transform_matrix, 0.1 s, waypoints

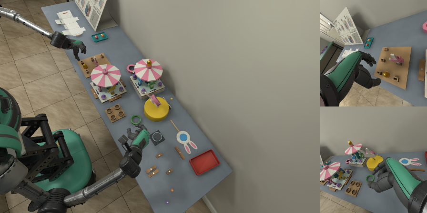R 519 -290 189, -2 79 -61, 100 2 -1, 12, tips 15 27 124, 15 66 125, 6 44 74, -10 40 66, -21 39 60. L 477 315 121, 0 1 -100, -70 -71 -1, 49, tips 15 -15 125, 24 -79 126, 7 -79 126, -10 -40 63, -22 -40 57. Base. Camera 374 -568 950, 36 36 -86, 84 -53 13
right matrix: -0.006 1.000 -0.016 0.519 0.606 0.017 0.795 -0.290 0.795 -0.005 -0.606 0.189; gripper: 0.012; thumb: 0.015 0.027 0.124; index: 0.015 0.066 0.125; middle: 0.006 0.044 0.074; ring: -0.010 0.040 0.066; little: -0.021 0.039 0.060
left matrix: 0.714 -0.700 0.000 0.477 -0.700 -0.714 0.012 0.315 -0.008 -0.008 -1.000 0.121; gripper: 0.049; thumb: 0.015 -0.015 0.125; index: 0.024 -0.079 0.126; middle: 0.007 -0.079 0.126; ring: -0.010 -0.040 0.063; little: -0.022 -0.040 0.057
base: 0.000 0.000 0.000

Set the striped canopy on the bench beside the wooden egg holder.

right matrix: -0.006 1.000 -0.016 0.519 0.607 0.016 0.795 -0.290 0.795 -0.005 -0.607 0.189; middle: 0.006 0.043 0.075
left matrix: 0.716 -0.698 -0.006 0.478 -0.698 -0.716 0.012 0.315 -0.013 -0.004 -1.000 0.152; gripper: 0.060; thumb: 0.015 -0.009 0.125; index: 0.024 -0.083 0.126; middle: 0.007 -0.085 0.126; ring: -0.010 -0.040 0.064; little: -0.021 -0.040 0.058
base: 0.000 0.000 0.001
